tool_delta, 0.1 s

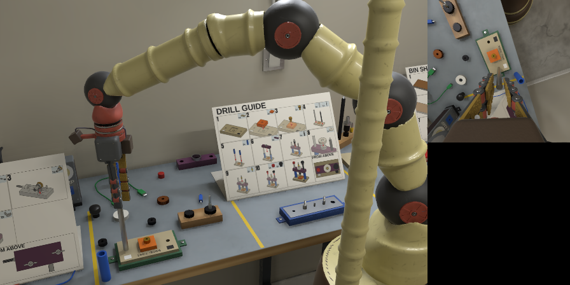R -250 578 878, 0 100 -1, 0 -1 -100, 23. Base. Camera 765, -1 44 90, 100 3 0

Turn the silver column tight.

R500500499500500496500 B500500500
